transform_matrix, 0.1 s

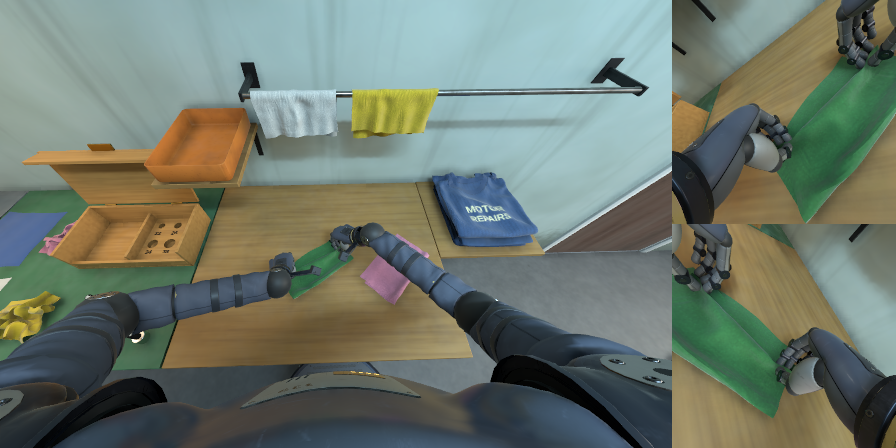R 534 -35 816, -1 5 -100, 74 67 3, 2, tips 17 43 121, 21 59 124, 4 62 124, -13 60 122, -28 62 110. L 449 134 816, 4 -3 -100, -98 -19 -3, 1, tips 16 -43 120, 21 -58 123, 4 -61 123, -13 -59 122, -28 -61 109. Base. Head -3 54. Camera 123 -4 1554, 58 -3 -81, -5 -100 0
right matrix: -0.673 0.740 -0.007 0.534 0.739 0.672 0.054 -0.035 0.045 0.031 -0.999 0.816; gripper: 0.002; thumb: 0.017 0.043 0.121; index: 0.021 0.059 0.124; middle: 0.004 0.062 0.124; ring: -0.013 0.060 0.122; little: -0.028 0.062 0.110
left matrix: 0.192 -0.981 0.035 0.449 -0.981 -0.193 -0.032 0.134 0.038 -0.028 -0.999 0.816; gripper: 0.001; thumb: 0.016 -0.043 0.120; index: 0.021 -0.058 0.123; middle: 0.004 -0.061 0.123; ring: -0.013 -0.059 0.122; little: -0.028 -0.061 0.109
base: 0.000 0.000 0.000
head: -0.049 0.951

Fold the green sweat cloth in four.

right matrix: -0.673 0.740 -0.008 0.532 0.739 0.672 0.053 -0.037 0.045 0.030 -0.999 0.816; gripper: 0.000; thumb: 0.017 0.047 0.120; index: 0.021 0.056 0.123; middle: 0.004 0.059 0.124; ring: -0.013 0.058 0.122; little: -0.028 0.060 0.110
left matrix: 0.192 -0.981 0.035 0.447 -0.981 -0.193 -0.032 0.134 0.038 -0.028 -0.999 0.816; gripper: 0.000; thumb: 0.016 -0.045 0.120; index: 0.021 -0.055 0.123; middle: 0.004 -0.060 0.123; ring: -0.013 -0.058 0.122
head: -0.048 0.951
